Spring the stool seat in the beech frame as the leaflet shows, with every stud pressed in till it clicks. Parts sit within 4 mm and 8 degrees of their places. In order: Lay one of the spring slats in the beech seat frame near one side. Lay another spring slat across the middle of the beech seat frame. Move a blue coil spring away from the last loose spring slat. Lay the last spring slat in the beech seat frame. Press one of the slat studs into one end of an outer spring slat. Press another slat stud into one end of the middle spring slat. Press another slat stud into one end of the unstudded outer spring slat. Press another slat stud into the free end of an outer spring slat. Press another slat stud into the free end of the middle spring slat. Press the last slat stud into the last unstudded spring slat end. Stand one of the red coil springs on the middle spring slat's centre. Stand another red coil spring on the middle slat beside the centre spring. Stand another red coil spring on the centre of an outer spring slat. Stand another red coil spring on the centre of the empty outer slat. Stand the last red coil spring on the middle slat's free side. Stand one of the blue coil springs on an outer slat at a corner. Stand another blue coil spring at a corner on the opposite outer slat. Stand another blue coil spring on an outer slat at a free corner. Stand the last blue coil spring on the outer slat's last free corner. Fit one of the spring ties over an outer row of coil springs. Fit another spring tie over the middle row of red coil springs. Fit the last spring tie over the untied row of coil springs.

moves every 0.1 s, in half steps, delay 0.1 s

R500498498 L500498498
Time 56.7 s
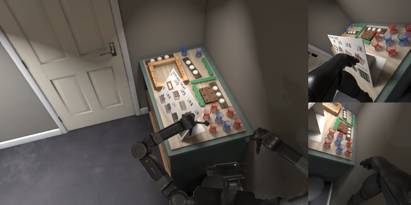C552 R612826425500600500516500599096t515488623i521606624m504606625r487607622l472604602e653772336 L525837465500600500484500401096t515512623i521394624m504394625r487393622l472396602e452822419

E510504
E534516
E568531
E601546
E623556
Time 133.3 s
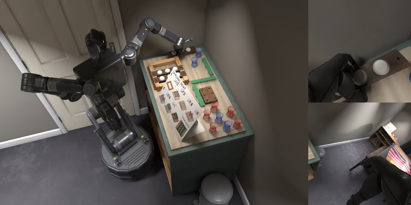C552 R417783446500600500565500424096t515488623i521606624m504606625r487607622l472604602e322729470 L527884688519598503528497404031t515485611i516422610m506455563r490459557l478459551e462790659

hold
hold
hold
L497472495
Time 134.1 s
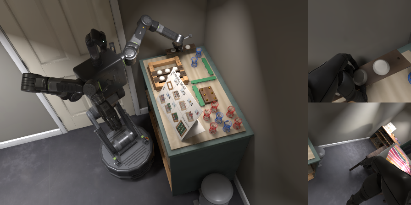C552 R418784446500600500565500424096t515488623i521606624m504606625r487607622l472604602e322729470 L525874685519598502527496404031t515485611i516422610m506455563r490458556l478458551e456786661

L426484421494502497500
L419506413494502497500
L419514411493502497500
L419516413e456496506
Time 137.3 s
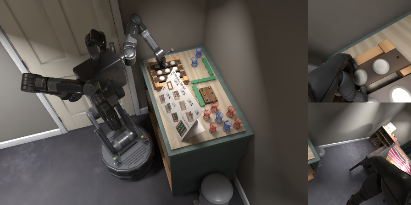C552 R418783446500600500565500424096t515488623i521606624m504606625r487607622l472604602e323729470 L490885650524596489523483404031t516486611i516423610m506455563r490457556l478458551e437784664

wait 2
L501496496t501489498i501508499
L501492496t500501500i500501500
L498490498t500501502i500499502
L498490498t500501503i500499503
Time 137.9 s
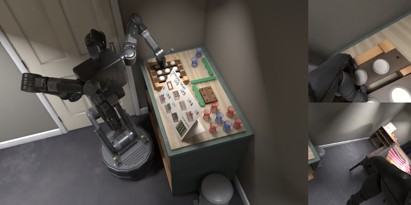C552 R418783446500600500565500424096t515488623i521606624m504606625r487607622l472604602e323729470 L490884649524596488523483404032t516486611i516422610m506455563r490457556l478458551e437784664

L498490498t499502505i500498505
L501488496t500501503i500498505
L503476494t500502502e488494500
L511460486502502500500t500502501i500498502m500501504r500501504l500501503
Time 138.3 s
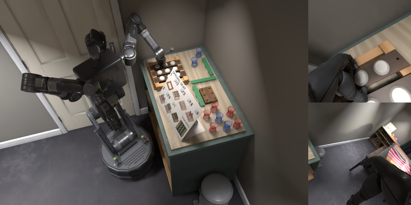C552 R418783446500600500565500424096t515488623i521606624m504606625r487607622l472604602e323729470 L490883649524596488523483404035t515488616i515420616m506455563r490457556l478458551e436782664

L533456464502506502500i500498501m500501506r500502504
L556462440503510505500t500502500i500497500m500501507r500503504l501503504
L579472417503512507500m500500506r500502504l501501503
L589480409505512507500m500500505r500502503l500500503e612532481
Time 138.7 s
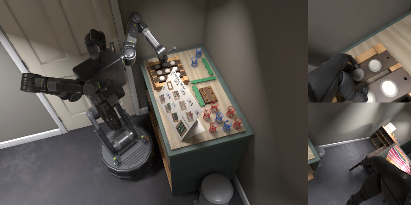C552 R417783446500600500565500424096t515488623i521606624m504606625r487607622l472604602e323729470 L496875643522597488519484403038t516490617i515417618m506457568r490459560l478460554e441781664

L594486402504514509500r500500502l500500503e620540470
L592488402506516509500t499500500m500500502r500500502l500500503e620540458
L592488402506518509500r500500502
L592486402507518507500m500500501r500500502
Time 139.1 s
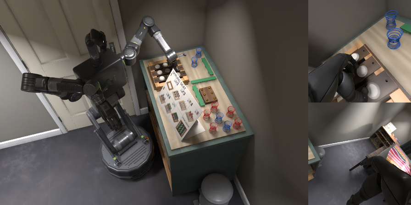C552 R418784446500600500565500424096t515488623i521606624m504606625r487607622l472604602e323729470 L514873625515598490511488401039t516491617i515416617m506457573r490460563l478460558e464788658

L592488402507516507500
L592488402507516507500r500499501l501501501
L593490400509516508500r500499501
L593490400509518508500i500499500
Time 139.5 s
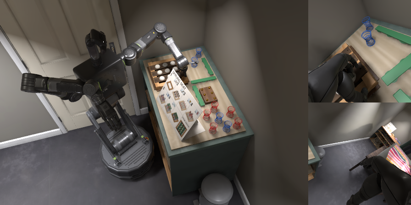C552 R418783446500600500565500424096t515488623i521606624m504606625r487607622l472604602e322729470 L532870607508599493500493400039t515491617i515416617m506457574r490460565l478460559e486795644

L590498401507516505500
L588508405507514505500
L575528419506512503500e554520398
L559546436506510503500e540520408
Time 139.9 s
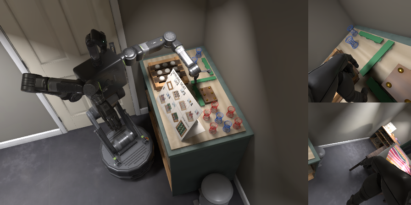C552 R418783445500600500565500424096t515488623i521606624m504606625r487607622l472604602e322729470 L550870587502600497490498401040t515491617i515415617m506457574r490460566l479461560e501801623

L538554460504508501500
L518554481502506500500
L505534497
L500512502
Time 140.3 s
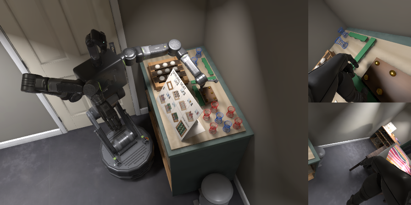C552 R418784445500600500565500424096t515488623i521606624m504606625r487607622l472604602e322729470 L559881578499600500484500401040t515491617i515415617m506457574r490460566l479461560e507805609

hold
hold
hold
hold
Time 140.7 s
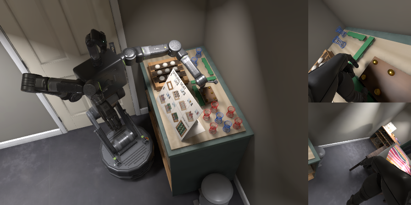C552 R418784445500600500565500424096t515488623i521606624m504606625r487607622l472604602e323729470 L559882578500600500484500401040t515491617i515415617m506457574r490460566l479461560e507806608

hold
L498498502
hold
hold
hold
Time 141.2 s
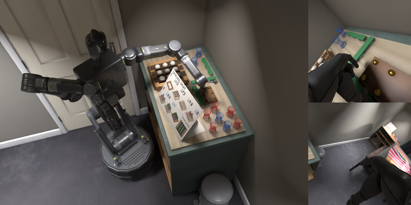C552 R418784445500600500565500424096t515488623i521606624m504606625r487607622l472604602e323729470 L559882579500600500484500401040t515491617i515415617m506457574r490460566l479461560e507806609

Lt500498496i500503496
Lt501492490i501509490
Lt501489490i501512491
Lt502490494i501510495
Lt501493498
Lt501496499i501503499m500500499r500500499l500500499
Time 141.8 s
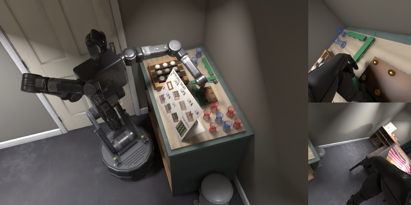C552 R418784445500600500565500424096t515488623i521606624m504606625r487607622l472604602e323729470 L559882579500600500484500401023t516480607i516427608m506457574r490460566l479461560e507806609

Lt500502500i500502500m500499500r499500500l500499500
Lt500500501i500502500m500500501r500500501l500499500
Lt500498501m500500501r500500501l500500501
Lt500495499i501505499m500500499r500500499l500500499
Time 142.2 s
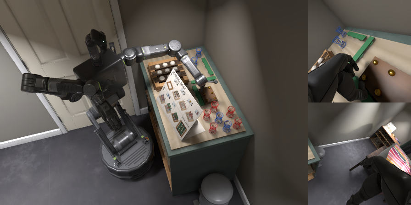C552 R418784445500600500565500424096t515488623i521606624m504606625r487607622l472604602e323729470 L559882579500600500484500401020t517478606i517431607m506456574r490460566l479460560e507806609

Lt501489496i502511496m500500497r500500497l500500497
Lt500499499i500501500m500500499r500500499l501500500
L496500499t500502501i499496502m500500501r500500501l500500501
L498512500
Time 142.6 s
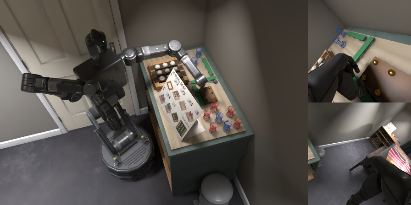C552 R418784445500600500565500424096t515488623i521606624m504606625r487607622l472604602e323729470 L559882578500600500484500401007t517470604i518438605m506456572r490460564l479460558e507806609

L498526500l500500501
L498530500i500499500
L498526500
L498520500
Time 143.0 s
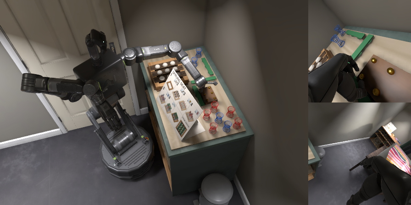C552 R418784445500600500565500424096t515488623i521606624m504606625r487607622l472604602e323729470 L559887579500600500484500401015t517474606i517432608m506456574r490460566l479461560e507808608

L498514498
hold
hold
hold
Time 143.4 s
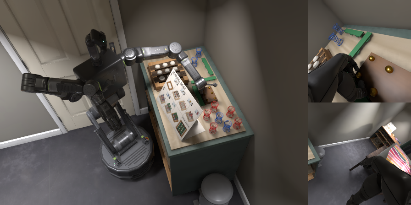C552 R418784445500600500565500424096t515488623i521606624m504606625r487607622l472604602e323729470 L559890579500600500484500401015t517474606i517432607m506456574r490460566l479461560e507809607

Lt500497500i500502500
Lt501492500i501508500
Li500504500
Lt500498499i500502499m500500499r500500499l500500499
Lt501495497i501505497m500500497r500500497l500500497
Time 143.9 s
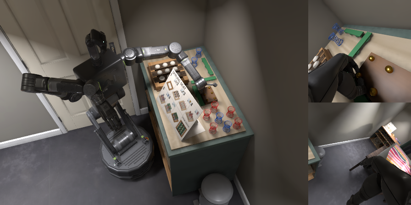C552 R418784445500600500565500424096t515488623i521606624m504606625r487607622l472604602e323729470 L559890578500600500484500401006t518468606i518437607m506456574r490460566l479461560e507809607

Lt501492495i502509495l501500497
Lt501491496i502509496m500500497r500500497
Lt500492497i501509497m500500497r500500497l501499498
Lt500491497m500500497l501500498
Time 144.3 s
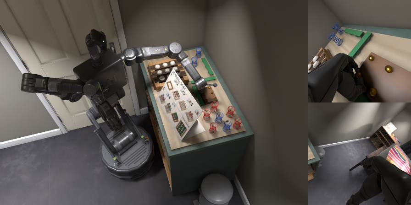C552 R418784445500600500565500424096t515488623i521606624m504606625r487607622l472604602e323729470 L559890578500600500484500401003t518466605i519438606m506456571r490460563l479461557e507809606

L498494500t501491496i502510496m500500497r500500497l500500498
L498488500t501490495i502511495m500500497r500500497l500500498
L500474500m500500497l500500498
L500460500
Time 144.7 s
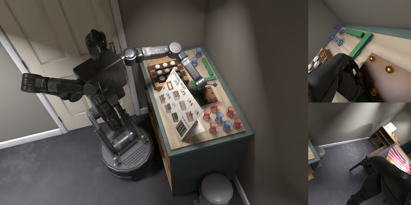C552 R418784445500600500565500424096t515488623i521606624m504606625r487607622l472604602e322729470 L559889579500600500484500401003t518465606i518439607m506456566r490460559l479460554e507809607

L495450503m500500497r500499498l500499498
L490446512502498500500
L476450542502492500500
L462460572500486500500m500499499r499499499l500499499
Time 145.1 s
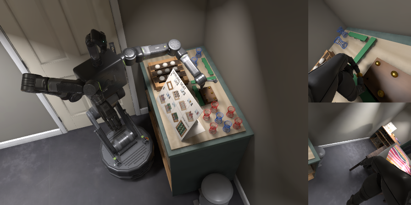C552 R418784445500600500565500424096t515488623i521606624m504606625r487607622l472604602e323729470 L558880580500600500484500401003t518465606i518439607m506456563r490459557l478459552e507806610

L449472598500482500500
L443480607500480500500
L440484609502480500500t501490495r500498499
L440486609502478500500
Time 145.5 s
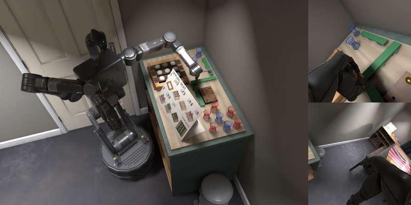C552 R418783446500600500565500424096t515488623i521606624m504606625r487607622l472604602e323729470 L548875600500600500497500400003t518465606i518439607m506455562r490458556l478458551e500801626

L440488609502476500500
L442488609502476500500e437474571
L442488609502476502500e432478566
L443488607500476502500
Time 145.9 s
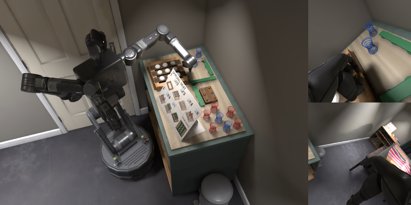C552 R418784445500600500565500424096t515488623i521606624m504606625r487607622l472604602e322729470 L538873619500600502511502401003t518465606i518439607m506455562r490457556l478458551e488795642

L442488609502478500500
L442490609502478500500
L449496598502482500500
L456506583502484502500e448486529
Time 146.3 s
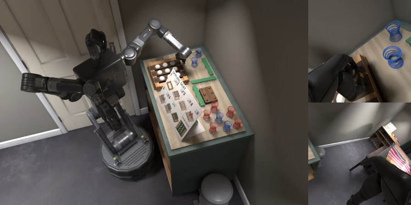C552 R418783446500600500565500424096t515488623i521606624m504606625r487607622l472604602e322729470 L525871644500600502528502404003t518465606i518439607m506455562r490457556l478458551e473790653

L466518559502490500500
L478526539500492500500
L490518519
hold
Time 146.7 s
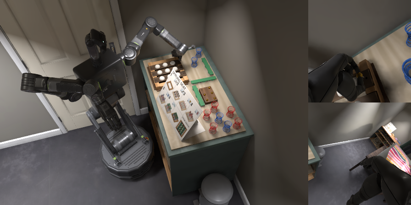C552 R418783446500600500565500424096t515488623i521606624m504606625r487607622l472604602e323729470 L519875655499600502534502406003t518465606i518439607m506455562r490457556l478458551e466788657

L500498498502500500500
hold
L499498496
hold
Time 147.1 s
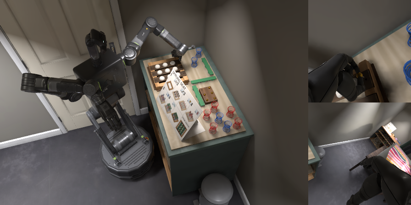C552 R418783446500600500565500424096t515488623i521606624m504606625r487607622l472604602e323729470 L519875656499600502535503406003t518465606i518439607m506455562r490457556l478458551e466788657

L499500496t502485492i504516490m500500501
L497502493498500500500t502481489i504519488
L497506493i504520487
L499512496t502480488
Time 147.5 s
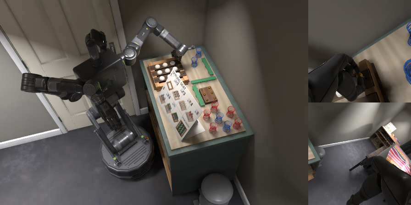C552 R418783446500600500565500424096t515488623i521606624m504606625r487607622l472604602e323729470 L518876655499600502535502406003t518465606i518439607m506455563r490457556l478458551e466788657

L501516496m500500499
L498516498
L498518498
L498520498
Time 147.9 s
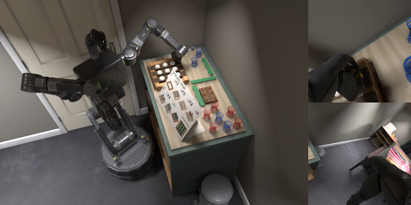C552 R418783446500600500565500424096t515488623i521606624m504606625r487607622l472604602e323729470 L518880655499600501535502406003t517465606i519439608m506455562r490457556l478458551e467789656

L501522496
L501520496
L501518496
L499518496
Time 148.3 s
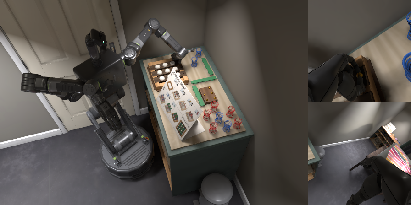C552 R418783446500600500565500424096t515488623i521606624m504606625r487607622l472604602e323729470 L518884655499600502535502406003t517465606i519439607m506455562r490457556l478458551e470790655

L499520496
L499520496t503481489i503520487
L499520496t503480489i503520489
hold
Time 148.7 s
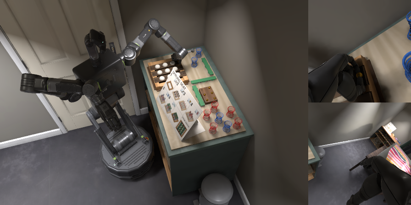C552 R417784445500600500565500424096t515488623i521606624m504606625r487607622l472604602e323729470 L518885655500600502535502406003t517466605i519439606m506455562r490457556l478458551e471790654

hold
L497512495t502489496i502511496
L497506495t501500500i500501500
L499504494t500501500i500499500
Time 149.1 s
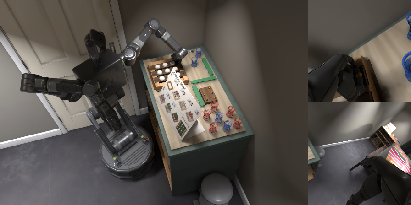C552 R417784445500600500565500424096t515488623i521606624m504606625r487607622l472604602e323729470 L518885655500600502535502406003t517466605i519439606m506455562r490457556l478458551e471790654

L499500496t500502501
L499490496t499503501i500498501
L499480496t499504501i500497501
L502464488500504500500t499506501i499494501m500501504r500502504l501502502e486498508
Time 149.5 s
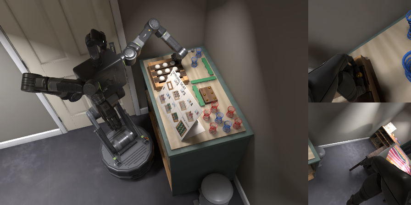C552 R418783446500600500565500424096t515488623i521606624m504606625r487607622l472604602e323729470 L518884655499600501535502406007t517468605i519437606m506455562r490457556l478458551e470790655

L510456478500508500500t500505501m500501506r500501504l501503503e486498508
L529458453500518500500m500499507r500502507l500502505e507506497
L549470426500528500500m500500506l500501504
L566484403500536500500t500501500m500500505r500500504
